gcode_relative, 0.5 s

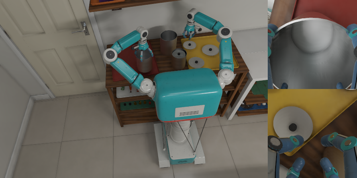R 576 -149 152, 0 0 -100, 1 100 0, 39, tips 0 -26 123, 26 0 123, 0 26 123, -26 0 123. L 397 253 181, -1 0 -100, 34 94 0, 124, tips 0 68 124, 69 0 124, 0 -69 123, -68 0 124. Base. Camera -740 289 1267, 60 5 -80, -6 -99 -11

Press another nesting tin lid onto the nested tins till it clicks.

T1 G91 G1 X43.4 Y-28.0 Z-72.7 A0.0 B0.4 C0.0 S39.8
T2 G91 G1 X0.0 Y0.0 Z0.0 A0.0 B0.0 C0.0 S109.3
